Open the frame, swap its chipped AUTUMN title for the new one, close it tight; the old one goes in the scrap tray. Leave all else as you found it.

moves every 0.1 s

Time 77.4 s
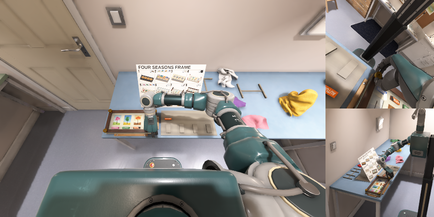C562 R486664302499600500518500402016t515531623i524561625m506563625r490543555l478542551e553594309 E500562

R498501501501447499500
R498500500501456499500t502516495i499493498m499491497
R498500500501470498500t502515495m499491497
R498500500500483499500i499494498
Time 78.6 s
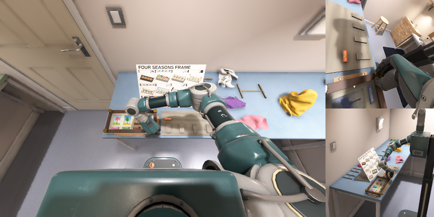C562 R486663302500600500576500435015t515532623i523562625m506564625r490543556l478542551e539589313 E500562

R499496499t501513497i499492498m500490497r500500499
R499496500t501513496m500491496
Rt501509497i499495498m500493497
Rt501507498i499496499m499494498
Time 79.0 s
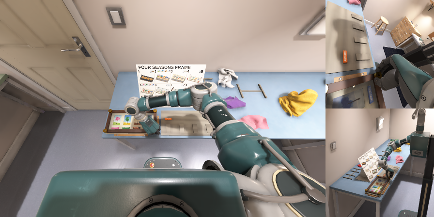C562 R485662303500600500576500435016t515531624i524561625m507563625r490543556l478542551e539589313 E500562

Rt501504499i500499499m499496499
R500499498t501506499i500498500r500500501
Ri500498499
hold
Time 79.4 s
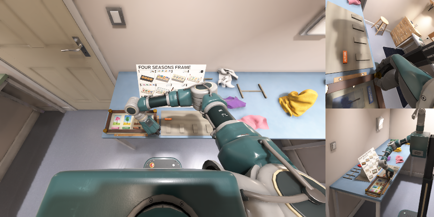C562 R486662302500600500576500435017t516530624i524562625m506563626r490543556l478542551e540589313 E500562

hold
Rt500505499l501499501
Rt500506498
R500500499
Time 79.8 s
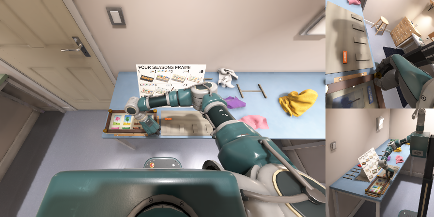C562 R486662302500600500576500435017t515530624i524562625m506563626r490543557l478541552e540589313 E500562

hold
Rt500508498i499497499m500495498
Rt500510498i499496499m500494498
Rt500511497i499495499m500494497r500500499l500501499
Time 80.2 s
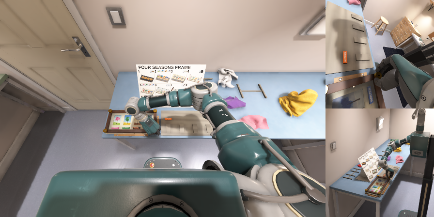C562 R486662302500600500576500435017t515530624i524562625m506563626r490543557l479541552e540589313 E500562

R500499499
R501495500501501500500t501509498i499496499m500494498
R505492502501506500500
R514494506500515500500t501508498m500495498
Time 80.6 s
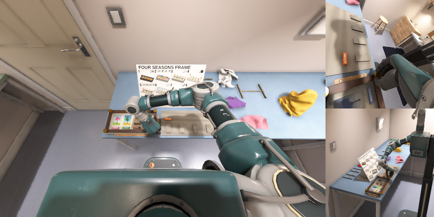C562 R486661303500600500575501434016t515531624i523561625m506563626r490543556l478542551e542588314 E500562

R523498511500524500500i500497499
R530500514500532500500e544498495
R534500515500536500500t500508498e550497491
R535499516500538500500e552497486
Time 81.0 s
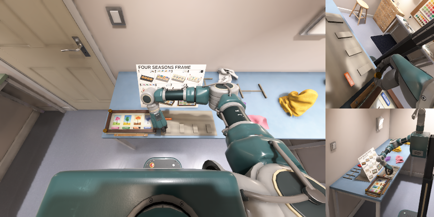C562 R497660308500600501544500410017t515530624i524561625m506563625r490543556l478542551e560587311 E500562

R535500516500538501500t500509497e551498482
R534500516500538501500t501510497i499496499m500494498e548497480
R534500515500538500500t501512497i499495499e545496477
R534499515500538500500e543495475
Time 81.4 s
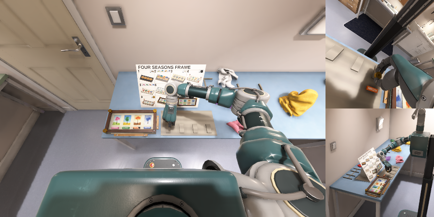C562 R514660316500600500480500402016t515531624i524561625m506563626r490543556l478542551e581586302 E500562

R534499516500538501500e540494473
R534500516500537501500t501511497i499495498m500493497e537493472
R534500516500537500500t501509497
R534499515500538500500t500507498i499497499m500495498
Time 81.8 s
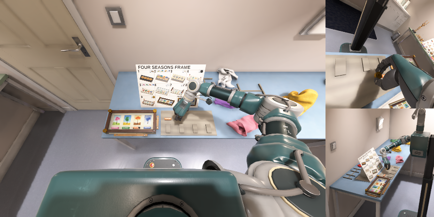C562 R528660323500600500435500424016t515531624i524561625m506563626r490543556l478542551e597583290 E500562

R533499515500537500500t501508497m500495498
R529501514501535500500t501511497i499496499m500494498
R524505512501530500500t501512497
R517511508500520500500
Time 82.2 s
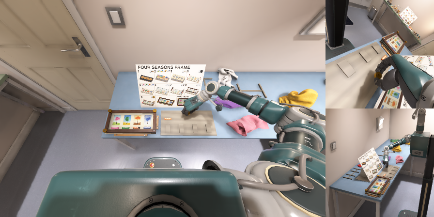C562 R543661330500600500404500474016t515531624i524561625m507563626r490543556l478542551e607580279 E500562

R509518504500510500500t501510497e501503496
R503524502501504500500t500507498i499497499m499495498
R500525500
R499519498
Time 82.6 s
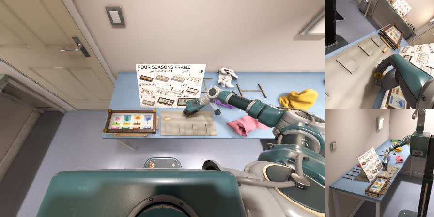C562 R546670332500600500401500483017t515531624i523561625m506563626r490543556l478542551e606583278 E500562

R499510498
R499504499
Rt501509498
Rt501510497i500496498m500495498
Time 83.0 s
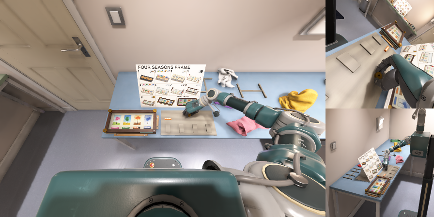C562 R546673332500600500401500483017t515531624i523561625m506563625r490543556l478542551e605585279 E500562

Rt501511497i500495499m500494498
hold
Ri499495499
Rt500511497
hold
R499499499
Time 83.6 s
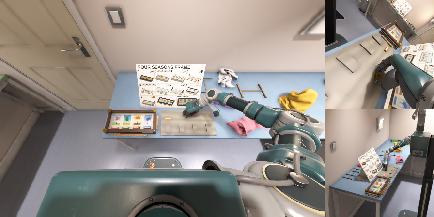C562 R546672332500600500401500483016t515531624i524561625m506563625r490543556l478542551e605585278 E500562

hold
hold
hold
R499500499t501509498i499497499m500495499
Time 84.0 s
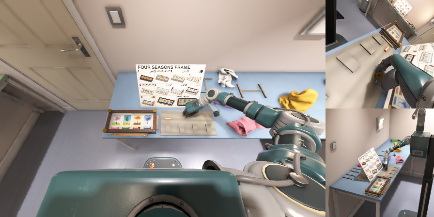C562 R545672332500600500401500483016t515531624i524561625m506563625r490543556l478542551e605585278 E500562

R499501499t500503500i500499500m500498500
R499502499t500499500i500501500m500501500
Rt500499500i500501500m500502500
Rt500498500i500502500m500503500
Rt500497500i500503500m500503500
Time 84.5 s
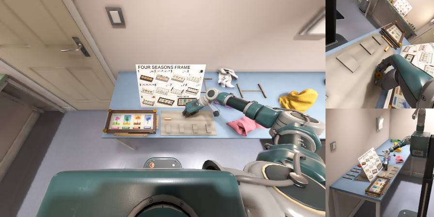C562 R545672332500600501401500483019t515529624i524562625m506565625r490543556l478542551e605585278 E500562

Rt500495500i500505500m500504500
Ri500505500m500504500
Rt500494500i500505500m500504500
hold
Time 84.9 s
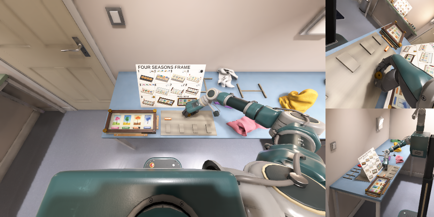C562 R545673332500600500401500483025t515527623i523566625m506568625r490543556l478542551e605585278 E500562

Ri500503501m500503501
Rt500497501i500504501m500501501r500497510l501497509
Rt500503501i500501501m500499500l501497508
Rt501509499i500498500m500496499r500499505l501499505
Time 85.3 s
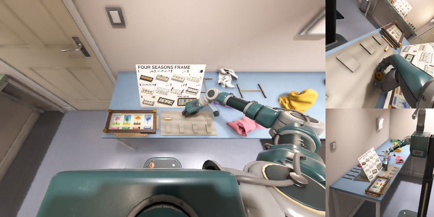C562 R545672332500600500401500483029t515524624i523567625m506569625r490540564l479539557e605585278 E500562

R499501499t501513497i500495499m500494498r500500497l500501498
R499497498t501511498i500496499r500500497l501500497
R500492498t499494501i500503500m501503501r500500502l500500502
R499488499t499491502i500505501m501504501l500500503
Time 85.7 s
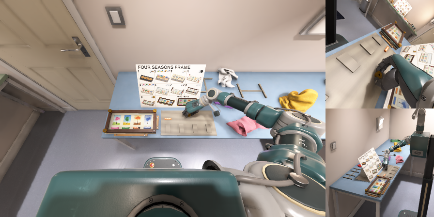C562 R545671331500600500401500483019t516531623i523565625m506566624r490540563l479539556e605584278 E500562

R499488499t499490502
R499493499t500496501r500500502l500500501
R499497499t500501500m499500500r500500501
hold
Rm500499500
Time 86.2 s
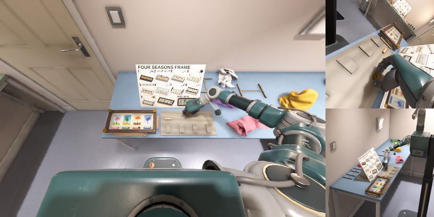C562 R545668331500600500401500483030t515524625i523569625m506570625r490540566l479540559e606583277 E500562

hold
hold
R499492499t500499500m500501500
R498485499
R494480500499503500500
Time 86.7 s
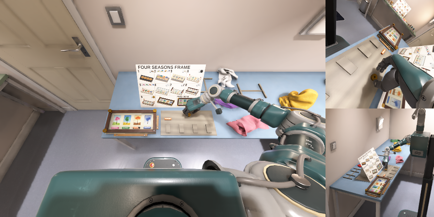C562 R545664331500600500401500483030t515524624i523569625m506570625r490540566l479540559e607581277 E500562

R486480500499508500500
R472487501500517500500
R461496501500524499500e498499504
R456499501500526500500e495501508
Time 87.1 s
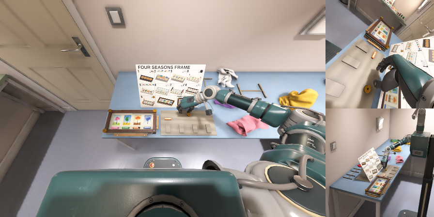C562 R532660332501600499401501511030t515524624i523569625m506570625r490540566l479540559e607580278 E500562

R455499502501526501500e492506509
R455499501500527501500e488518505
R454499500500527500500e483533499
R454499501501528500500e476541498
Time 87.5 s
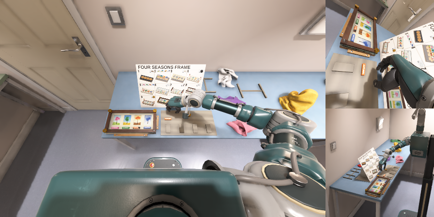C562 R513659333501600499413501549030t515524624i523569625m506570625r490540566l479540559e602587280 E500562

R451499503501531500500e467544500
R448499504501532500500
R450499504501531500500
R456499503501528500500
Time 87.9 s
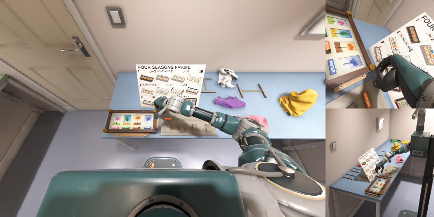C562 R492659335500600499443500582030t515524624i523569625m506570625r490540566l479540559e585606281 E500562

R469500502500521500500
R481501500500513500500
R491501500500507499500
hold
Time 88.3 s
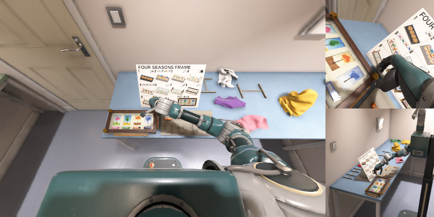C562 R485659336500600499458501591030t515524624i523569625m506570625r490540566l479540559e573614281 E500562

R498500499
hold
R499500499
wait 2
R499500500500508500500
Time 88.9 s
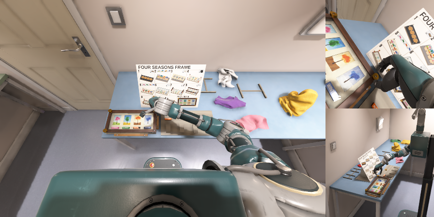C562 R485659336500600499459501591030t515524624i523569625m506570625r490540566l479540559e572615281 E500562

R499501500501517500500
R498502500501529500500e476515492
R499504500500538500500
R499504501500540500500
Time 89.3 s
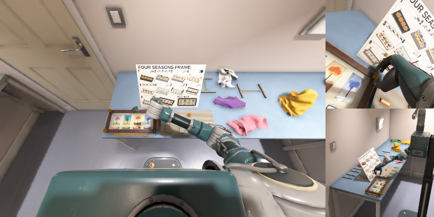C562 R485661336499600500504500600030t515524624i523569625m506570625r490540566l479540559e562621278 E500562

R499503501500536500500
R499504500501524500500
R499507499501512499500e488503499
R500508500500505499500
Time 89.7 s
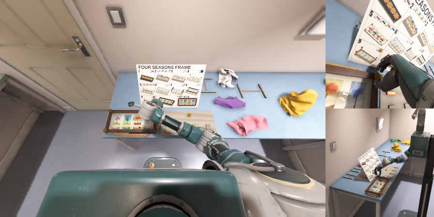C562 R485663337500600501534500594030t515524624i523569625m506570625r490540566l479540559e551625275 E500562

R499508500
R499506499
hold
hold
R499501499
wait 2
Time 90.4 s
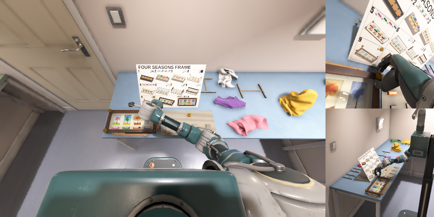C562 R485665337500600500535500594030t515524624i523569625m506570625r490540566l479540559e550625275 E500562

R500500498t500505500i500495500m500495500
R500499497500499500500
R500499498501498500500t500505500i500495500m500495500
R500499499501497500500t500501500i500499500m500499500
